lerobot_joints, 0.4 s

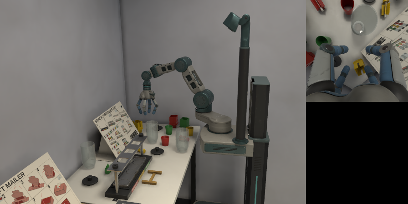R joints 46 -31 25 90 -21 66 5, 581 -159 191, -1 15 -99, 100 -1 -1, 73, tips 0 -46 157, 46 0 157, 0 46 158, -46 0 157. Torso joints 584. Base. Camera -6 1796 851, 26 -93 -28, -97 -26 -4
{"j1.pos": 46.0, "j2.pos": -31.2, "j3.pos": 25.2, "j4.pos": 90.1, "j5.pos": -20.8, "j6.pos": 66.0, "j7.pos": 4.9, "grip.pos": 46, "thumb_x.pos": 0.0, "thumb_y.pos": -46.3, "thumb_z.pos": 157.4, "index_x.pos": 46.3, "index_y.pos": 0.0, "index_z.pos": 157.3, "middle_x.pos": 0.0, "middle_y.pos": 46.1, "middle_z.pos": 157.6, "ring_x.pos": -46.0, "ring_y.pos": 0.0, "ring_z.pos": 157.3, "t1.pos": 583.9, "forward.pos": 0.0, "left.pos": 0.0, "turn_left.pos": 0.0}

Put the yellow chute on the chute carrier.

{"j1.pos": 38.4, "j2.pos": -12.9, "j3.pos": 44.0, "j4.pos": 66.8, "j5.pos": -34.2, "j6.pos": 67.8, "j7.pos": 21.8, "grip.pos": 46, "thumb_x.pos": 0.0, "thumb_y.pos": -46.3, "thumb_z.pos": 157.4, "index_x.pos": 46.2, "index_y.pos": 0.0, "index_z.pos": 156.8, "middle_x.pos": 0.0, "middle_y.pos": 46.1, "middle_z.pos": 157.1, "ring_x.pos": -46.4, "ring_y.pos": 0.0, "ring_z.pos": 157.4, "t1.pos": 583.9, "forward.pos": 0.0, "left.pos": 0.0, "turn_left.pos": 0.0}
